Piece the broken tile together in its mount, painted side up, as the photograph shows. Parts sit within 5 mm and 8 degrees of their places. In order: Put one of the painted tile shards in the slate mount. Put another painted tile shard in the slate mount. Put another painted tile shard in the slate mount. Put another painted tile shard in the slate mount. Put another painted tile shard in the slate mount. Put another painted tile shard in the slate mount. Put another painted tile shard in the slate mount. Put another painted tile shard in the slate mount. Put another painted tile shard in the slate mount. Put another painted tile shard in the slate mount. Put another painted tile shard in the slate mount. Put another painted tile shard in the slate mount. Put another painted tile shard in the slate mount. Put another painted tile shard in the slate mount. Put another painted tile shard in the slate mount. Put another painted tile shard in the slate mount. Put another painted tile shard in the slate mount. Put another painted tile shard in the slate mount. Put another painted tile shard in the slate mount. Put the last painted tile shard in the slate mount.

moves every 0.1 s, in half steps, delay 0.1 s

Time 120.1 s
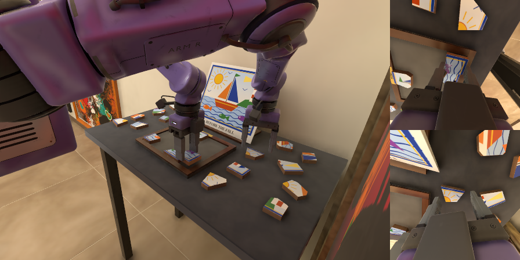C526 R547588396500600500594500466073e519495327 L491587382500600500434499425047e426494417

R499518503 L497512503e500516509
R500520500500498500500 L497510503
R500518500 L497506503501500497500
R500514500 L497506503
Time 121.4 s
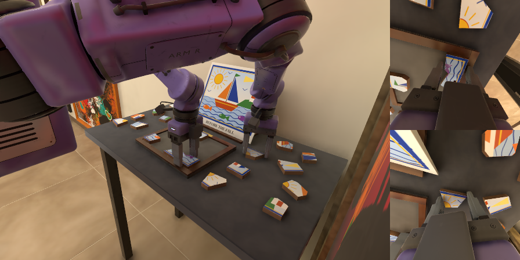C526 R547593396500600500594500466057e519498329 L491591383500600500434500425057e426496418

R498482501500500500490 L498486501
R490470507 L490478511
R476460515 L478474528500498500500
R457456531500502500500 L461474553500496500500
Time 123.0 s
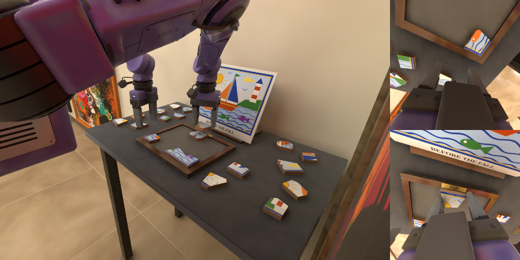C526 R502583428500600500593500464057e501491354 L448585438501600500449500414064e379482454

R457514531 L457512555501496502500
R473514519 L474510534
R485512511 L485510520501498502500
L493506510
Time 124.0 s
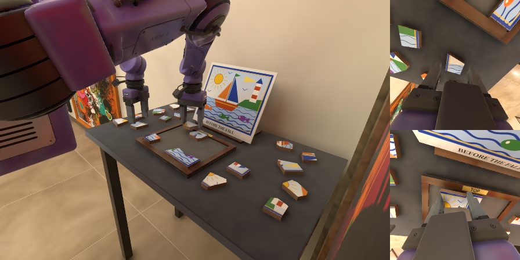C526 R495586434500600500593500463057e497493359 L441587447500600500452500413064e373483456

R499504498 L501504497
R498508496 L501508497
R498514496 L499512498
R499516498 L500514500
L500518500
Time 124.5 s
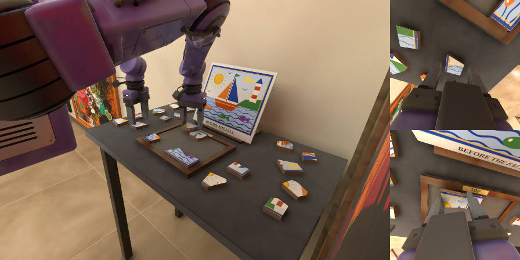C526 R494588433500600500593500463057e497493359 L441589447500600500452500413064e374484456

R499508498 L500520500
L500518500
R498504496 L500516500
R499504498 L499512498
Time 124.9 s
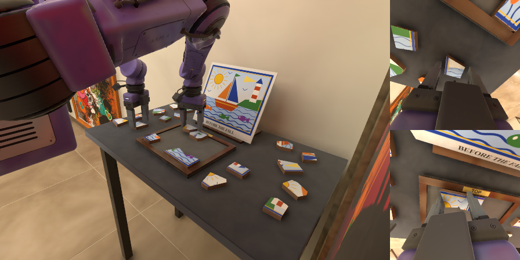C526 R494589433500600500593500463057e497494359 L441592447500600500451500413064e375485456

R500506500 L499510498
R500506500 L500506500
R500504500501500502510 L500504500499498498479
R500502500501500502507
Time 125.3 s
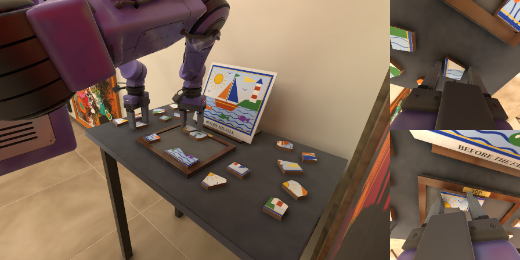C526 R494590433500600500593500463067e497494360 L441593447500600500452500412050e376486456

hold
L500502500500500500500
R500498500 L500500500
R500492500 L500492500500500500493
R501486497 L502482499500500500504
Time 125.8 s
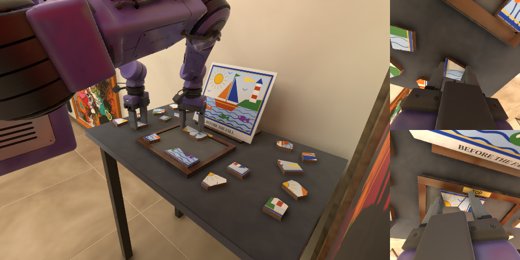C526 R494590433499600500593501463064e498495359 L441593447500600500452500412048e375486456

R502480486 L506470495500494500500e494488496
R507480468500502500500 L513462490500484500500e498480492
R514480443500504500500 L522456481500470500500e511474486
R521482420500506500507 L534456473500458500500e526466479
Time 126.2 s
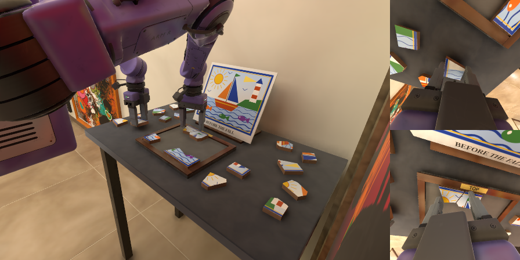C526 R495587429500600500593500462064e500490356 L442588446501600500459500409048e375483455

R528486393500506500500 L545464464500446500500e545468473
R534490372500508500500 L553476458500436500500e560472468
R535494359500510500500e547448395 L558486454500430500500e568476462
R535498354498510501500e542456389 L560494453500426500500e571478459
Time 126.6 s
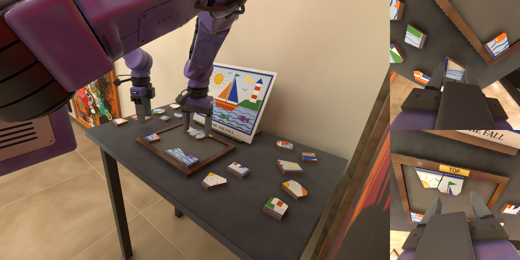C526 R501585410500600501591500458071e507481342 L450583440500600500491500400048e384478450

R534500353498510501500e535464385 L560496453500424500500e571482454
R534500353498510501500e530468383 L558498454500424500500e569486453
R534500353498510501500e523474377 L558498454499426498500
R533502355497510499500e516480376 L558500454499428498500
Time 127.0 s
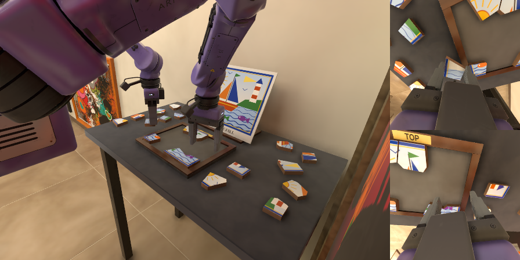C526 R506584387500600501588501453071e513475322 L460583432500600500533500406048e395475443

R531504370497508499500 L553504458499434498500
R524508388498506501500 L545508464499442498500
R518510415498506501500 L534510473500456500500
R514512439 L524514480500468500500
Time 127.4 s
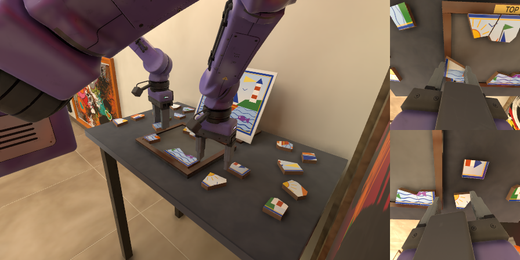C526 R511585367499600501586501449071e514474305 L468584426500600500563500422048e404475436

R509512463 L515512489
R506510480 L508512494500490500500
R502506490
hold
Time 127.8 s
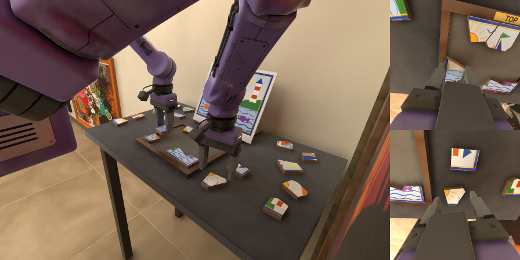C526 R512587363499600500586501448071e514474301 L470586425500600500570500428048e407476434

hold
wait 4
R500504500 L498504501
R500508500 L496508502
R500514500 L496514502
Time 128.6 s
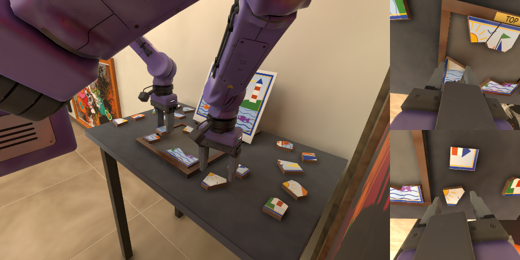C526 R512588362500600500586500448071e514475302 L470586425500600500570500428048e407476434

R500516500 L498516501
R500518500e506510508 L497514499
R500518500e508512507 L495508498
R500518500e506510508 L495506498
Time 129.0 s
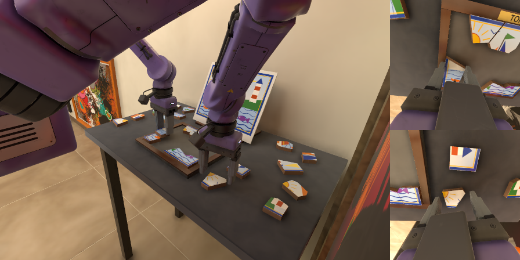C526 R512590362500600500586500448071e515476303 L470588425500600500570500428048e408477434

R500516500e506508508 L495506498
R498512501e503506507 L497510499
R498510501e502504505 L497512499
Re502504504 L500510500
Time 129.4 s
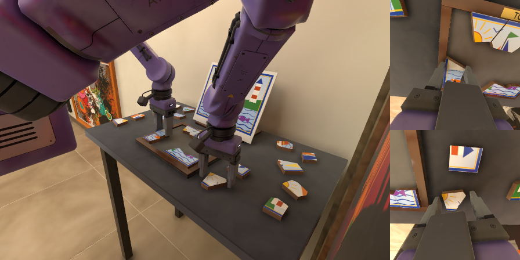C526 R512593362500600500586500448071e516477304 L469590424500600500570500428048e408478434

R500504500501500497479 L500506500499500498510
L500502500499500498508
hold
R500502500500500500500
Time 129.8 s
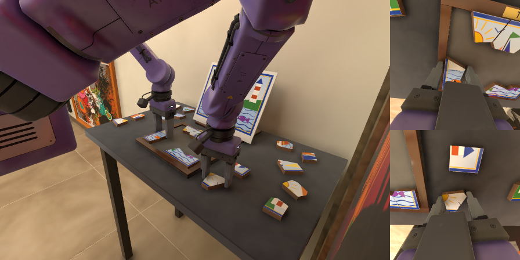C526 R512593362501600500586500448055e516477305 L469591424501600500570499428056e408478434

R500500500
R500492500500500500492 L500494500
R499482503500502500500 L498486501
R496470515500508500500 L491478509
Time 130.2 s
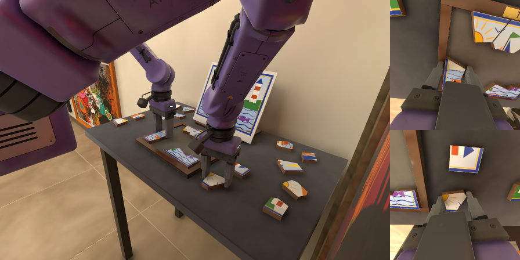C526 R512592363500600500586500448054e516477304 L469590425501600500570499428056e408477434

R493462532500520500504 L480474518500498500500
R487456559500534500500e485474544 L462474533500496500500
R481456588500550500500e480472571 L445478549500496500519e448476530
R471464614500566500500e472476603 L425484563500494500500e433476537
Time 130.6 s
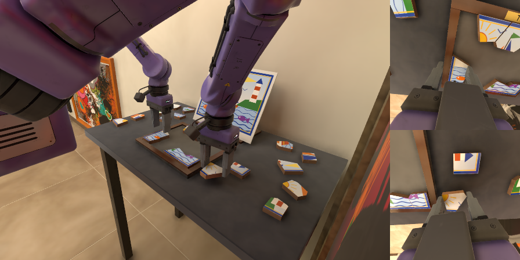C526 R511586370500600500576500435054e513472310 L464586429501600500571499429064e403473436

R464476633500580500500e461480628 L411490574501494502500e424478541
R452486641500586500500e451488639 L401494576499492503500
R444494642503590501500e442496638 L396498571499492503500
R434498640503590501500e433502632 L393500564500492500500
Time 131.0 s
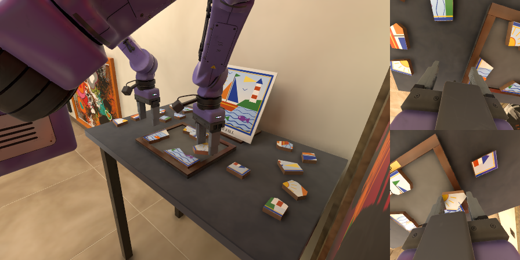C526 R504583392500600499539499408055e506470332 L449585441500600500573500432075e389470443

R425500635503592501500e425508624 L389500560500492500500
R414500629502592499500e416512615 L384500555500492500500
R407500624502590499500e409516605 L384500549501492502500
R411502609502580499500e414520590 L393504540501494502500
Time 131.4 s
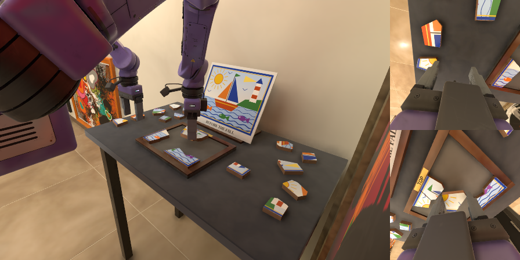C526 R491583413500600499488499401055e493472352 L430585450501600500576499435075e374467447

R421506591503570501500e424524574 L409506531501494502500
R441510569503554501500e442524555 L429510523
R458514548502538499500e458522539 L450510516500496500500
R476514529502524499500 L469510510
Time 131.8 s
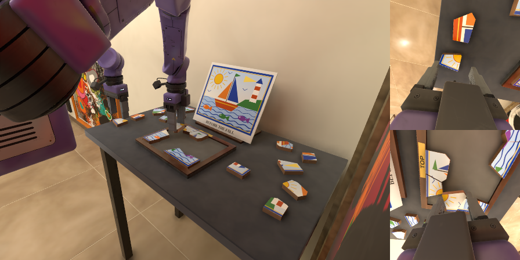C526 R479584426500600499455499411055e482476362 L417586455501600500578499438075e364466448

R488512517 L483508506
R494506507502506499500
hold
R500500500
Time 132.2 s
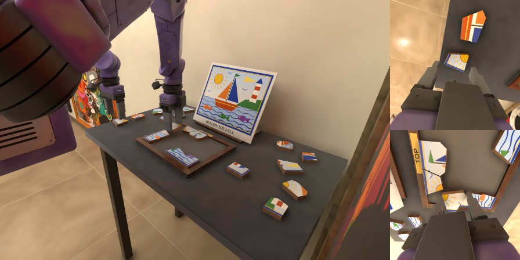C526 R478586428500600500450500413055e480477364 L415587455501600500579499438075e362467448

hold
hold
R501504497 L500504500
R500508496 L500510500501500502500
R500512496 L500514500
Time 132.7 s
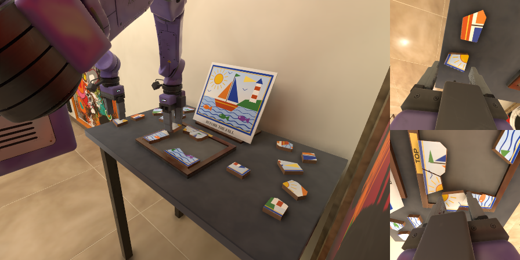C526 R478586428501600500450500413055e480477364 L415588455501600500579500438075e363467448

R499514498 L503516501
R499512498499502503500 L503516501
R498508496 L500518500
R498504496 L500518500
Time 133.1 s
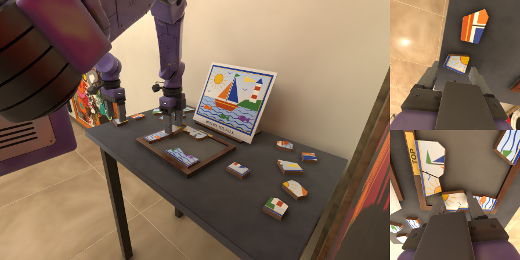C526 R477589428500600500450500414055e480478365 L415590456500600500579500438075e366468449

R498504496500500500500 L500516500
R498504496 L500512500
R499506498 L500510500
L500506500
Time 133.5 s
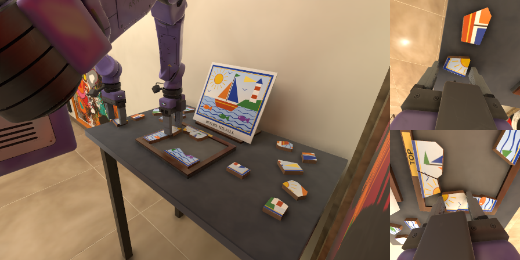C526 R477589427500600500450500414055e480479365 L415593456500600500579500438075e367469449

R500504500500500500510 L500504500500500500479
R500502500500500500508
hold
hold
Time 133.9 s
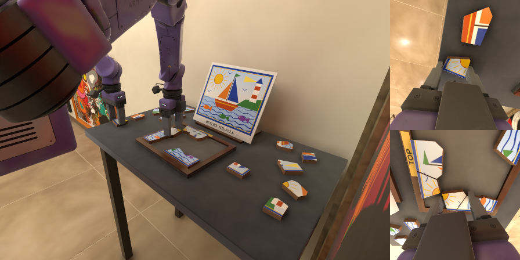C526 R477590427500600500450500414063e480479365 L415593456500600500579500438059e368469449

hold
R500494500 L500492500500500500493
R501486497 L502482499
R508478490500496500500 L514470496500508500504
R518472476500490500500 L527460492500518500500
R533472456500482500500 L553456487498534501500
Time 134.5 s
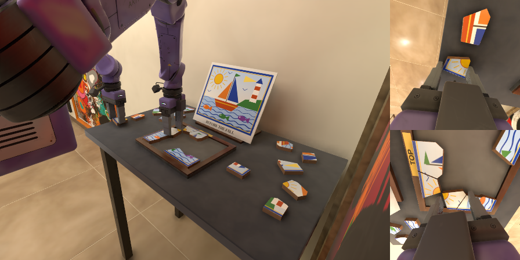C526 R478588427500600500450500413063e481477363 L416590455500600500577500437058e366468449

R547470439500474500531 L577456485498546501500
R565464420500466500500e555454429 L603466480500562500500e541520508
R576456406500458500500e565452411 L618478475500572500500e561532509
R582448396500454500500e568452394 L630488472500580500500e575544510
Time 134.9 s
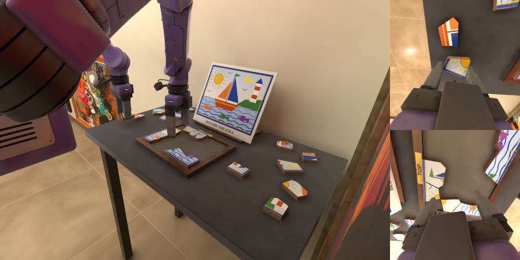C526 R486582417500600500464500407094e489469353 L429584453499600500557500418058e372470449

R584446391500452500500e564456385 L636494471500582500500e584550506
R584444391498454501500e561464378 L636498471499584498500
R584444391498454501500e556474371 L636500471499584498500
R584444391497454499500e549482368 L636500471499584498500
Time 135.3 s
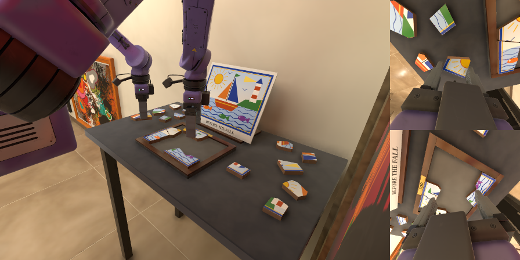C526 R500573400500600501490501401094e499463333 L451583449499600500514500401058e386479450

R583446394497454499500e542490365 L634500472499582498500
R576452402497458499500 L622504473499574498500
R565458415498464501500 L604508477501564497500
R550468436498472501500 L578512484501548497500
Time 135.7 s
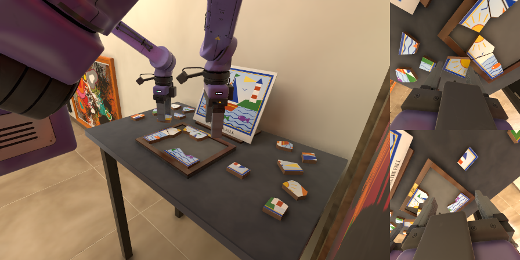C526 R513565383500600500515500401094e505461313 L472583444498600500470499405058e400489446

R537476455497480499500 L555514490501534497500
R522486472497488499500 L533514496501522497500
R512492483 L519512498
R506496493500496500500
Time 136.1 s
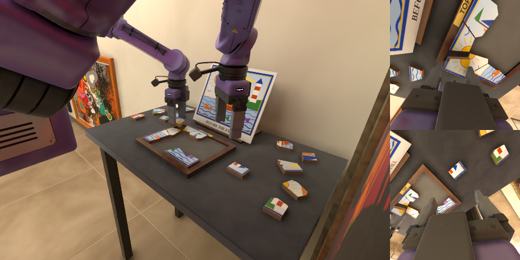C526 R519561376500600500526500403094e506462305 L481586442499600500451500413058e406494444

L504502500500502500500
hold
hold
L498500501
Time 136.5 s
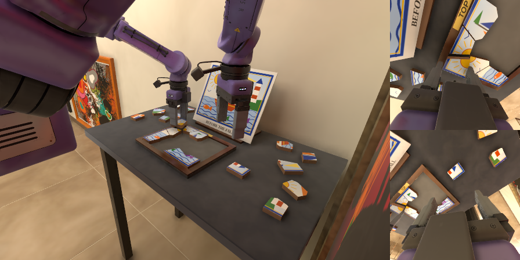C526 R519561375500600500527500404094e506462304 L482586442500600500450500413058e406495444

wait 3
L502502499
L502504499
L502510499
L499512498499500498500
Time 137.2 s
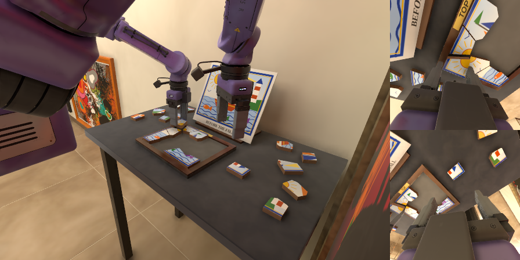C526 R519561375500600500527500404094e506462305 L482587442499600500450500413058e407495443

L500512496
L502508495
L502506495
L500504496
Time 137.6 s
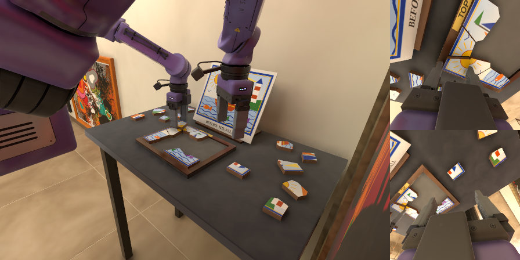C526 R519561375500600500527500404094e506462305 L482588442500600500450500413058e407496443

L501504497
L499506498
hold
L500504500500500500510
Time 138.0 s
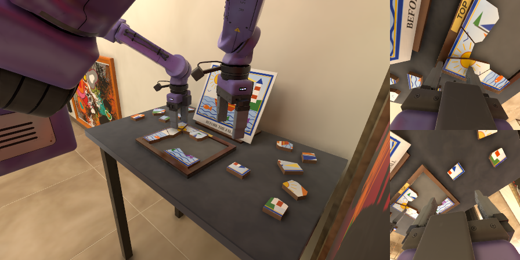C526 R519561375500600500527500404094e506462305 L482589441500600500450500413058e407496443

L500502500500500500508
hold
hold
L500498500
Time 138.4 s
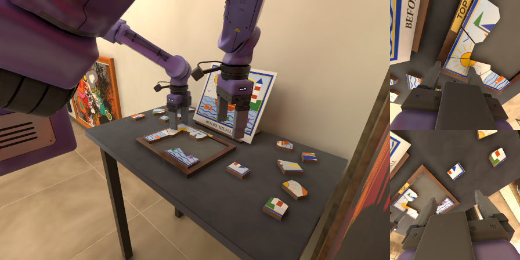C526 R519561375500600500527500404094e506462305 L482590441500600500450500413066e407496443

L500492500
L499486503
L491480515500508500500
L481480531500520500500
L467480557500536500500e457504535
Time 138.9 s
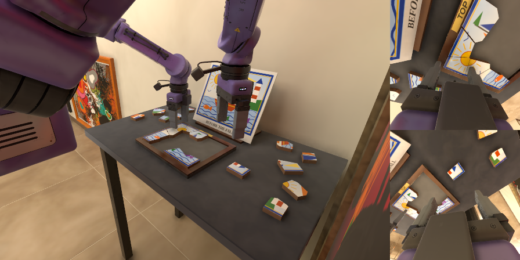C526 R519561375500600500527500404094e506462305 L482588442500600500448500414066e406495444

L452482583500552500507
L436486610500568500500
L426492631500582500500
L420496642500590500500
